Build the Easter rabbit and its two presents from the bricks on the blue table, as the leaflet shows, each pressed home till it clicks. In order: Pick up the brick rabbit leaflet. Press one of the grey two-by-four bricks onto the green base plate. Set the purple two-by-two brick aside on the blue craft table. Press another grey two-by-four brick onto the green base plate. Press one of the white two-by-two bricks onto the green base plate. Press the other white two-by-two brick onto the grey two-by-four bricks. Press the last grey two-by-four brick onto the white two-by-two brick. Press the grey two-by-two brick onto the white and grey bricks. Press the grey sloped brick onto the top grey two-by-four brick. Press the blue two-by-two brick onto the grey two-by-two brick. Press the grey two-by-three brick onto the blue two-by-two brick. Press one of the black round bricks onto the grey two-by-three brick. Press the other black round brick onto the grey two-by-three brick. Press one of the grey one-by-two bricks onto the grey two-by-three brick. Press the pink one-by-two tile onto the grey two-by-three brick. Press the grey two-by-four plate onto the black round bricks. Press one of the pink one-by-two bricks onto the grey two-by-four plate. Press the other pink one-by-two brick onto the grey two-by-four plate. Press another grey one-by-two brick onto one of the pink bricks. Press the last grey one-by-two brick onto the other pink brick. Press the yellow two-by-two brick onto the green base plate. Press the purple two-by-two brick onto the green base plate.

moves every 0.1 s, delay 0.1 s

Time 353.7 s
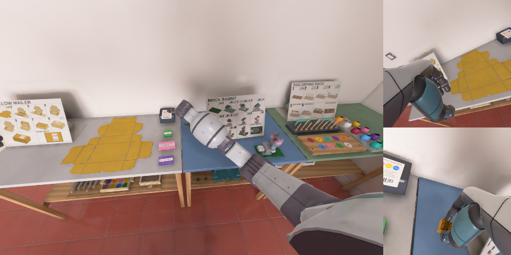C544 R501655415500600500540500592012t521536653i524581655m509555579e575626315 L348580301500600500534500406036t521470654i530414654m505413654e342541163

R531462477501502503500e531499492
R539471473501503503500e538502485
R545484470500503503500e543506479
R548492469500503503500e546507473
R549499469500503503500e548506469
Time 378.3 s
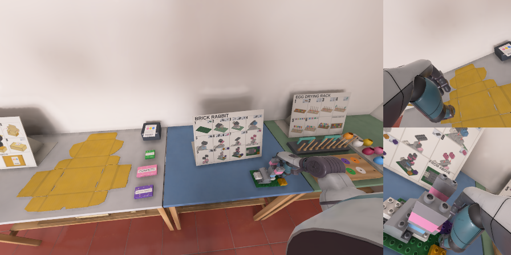C544 R624670340499600498495502600025t521527653i522589655m509555590e630633204 L348580301500600500534500406036t521470654i530414654m505413654e342541163

R501474500m500500502
R500467501t500496500i499504500
R500461502500499500500t500492500i499508500
R501456503t500489500i499510500
R503452505500499500500t500489500i500511500
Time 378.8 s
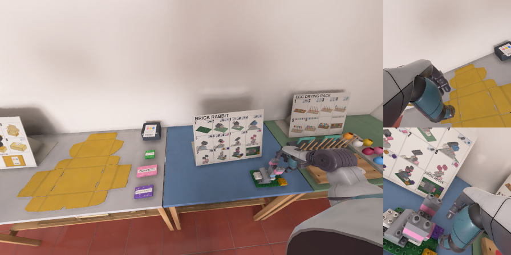C544 R625654340500600498494502600032t521522653i521595655m509555592e637629207 L348580301500600500534500406036t521470654i530414654m505413654e342541163

R505449507500499500500t500489500i500511500
R506449510500498500500t500491500i500509500
R508451514500498500500i500505500e520485530
R510453518500497500500
R513457521500497500500
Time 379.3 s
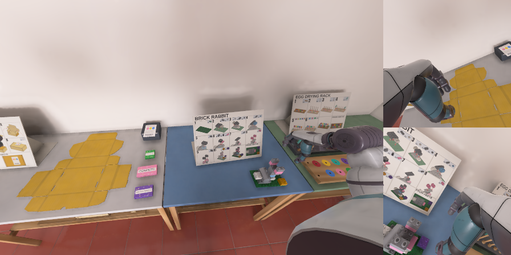C544 R627629346500600499492501600053t521508653i521608655m509555592e646621221 L348580301500600500534500406036t521470654i530414654m505413654e342540163

R514464523500496500500
R515473524500496500500
R514483524500496500500
R512495520
R508505514500498500500
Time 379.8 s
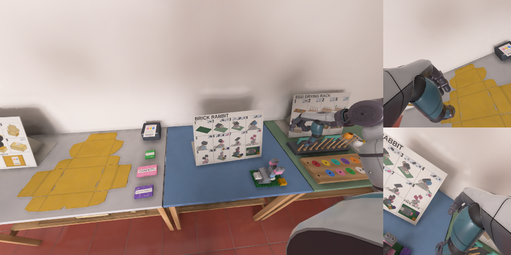C544 R634615357499600499485501599053t521508653i521608655m509555592e654613235 L348580301500600500534500406036t521470654i530414654m505413654e342541163

R504509506
R501506502501499499500
R500502500
hold
hold
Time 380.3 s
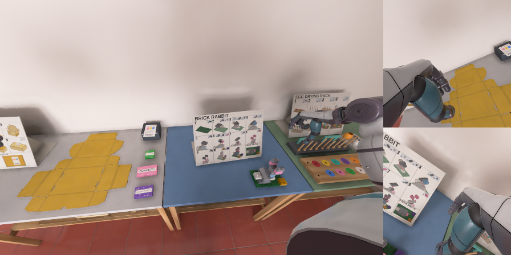C544 R635617360500600499483501599053t521508653i521608655m509555592e654613235 L348580301500600500534500406036t521470654i530414654m505413654e342541163

R500500500
hold
hold
hold
hold
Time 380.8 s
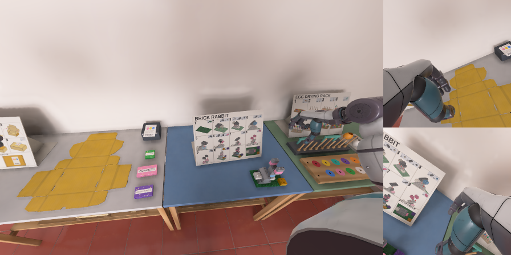C544 R635617360500600500483500599053t521508653i521608655m509555592e654613235 L348580301500600500534500406036t521470654i530414654m505413654e342541163

hold
hold
hold
hold
hold
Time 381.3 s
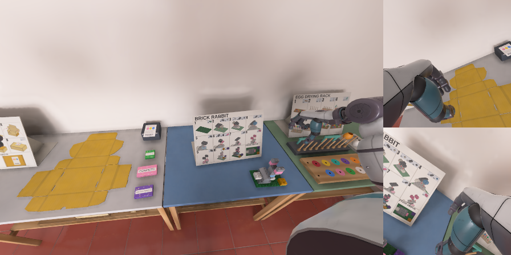C544 R635617360500600500483500599053t521508653i521608655m509555592e654613235 L348580301500600500534500406036t521470654i530414654m505413654e342541163

done
